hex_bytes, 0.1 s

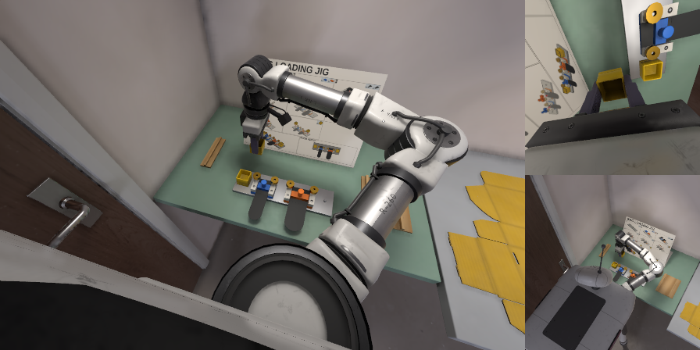R -17 443 446, -1 100 0, -28 0 -96, 39. Base. Camera 1368, 0 81 59, 100 0 0

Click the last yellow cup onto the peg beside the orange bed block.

92E86F8027FC7FE80EFFC800800800
